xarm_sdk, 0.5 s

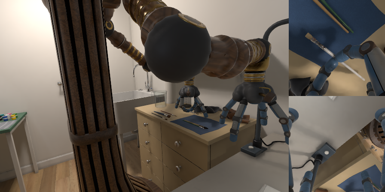R 369 -525 246, 0 0 -100, 0 100 0, 195, tips 0 -110 179, 109 0 179, 0 109 179, -110 0 179. L 484 -115 195, -1 0 -100, -100 6 1, 0, tips 0 9 162, 134 0 165, 0 -10 162, -131 0 167. Base. Camera -218 -781 494, 48 86 -18, 86 -50 -7
right.set_servo_cartesian([368.9, -524.6, 246.4, 179.9, -0.1, 180.0])
right.set_gripper_position(850)
right.move_thumb(0.0, -109.7, 178.9)
right.move_index(109.4, 0.0, 179.0)
right.move_middle(0.0, 109.4, 179.0)
right.move_ring(-109.9, 0.3, 178.8)
left.set_servo_cartesian([484.4, -114.6, 195.5, 179.6, -0.1, -93.3])
left.set_gripper_position(0)
left.move_thumb(0.0, 9.2, 162.1)
left.move_index(134.5, 0.3, 165.4)
left.move_middle(-0.2, -10.3, 162.1)
left.move_ring(-131.0, -0.1, 167.5)
base.move(0.0, 0.0, 0.0)

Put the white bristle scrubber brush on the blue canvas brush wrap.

right.set_servo_cartesian([369.0, -524.3, 246.7, 180.0, -0.1, 179.9])
right.move_thumb(0.0, -109.6, 178.9)
right.move_ring(-109.9, 0.4, 178.8)
left.set_servo_cartesian([438.5, -169.1, 192.3, 179.9, -0.3, -92.9])
left.move_thumb(0.0, 7.7, 159.9)
left.move_index(133.8, 0.3, 165.8)
left.move_middle(-0.2, -7.0, 158.9)
left.move_ring(-130.2, -0.1, 168.1)
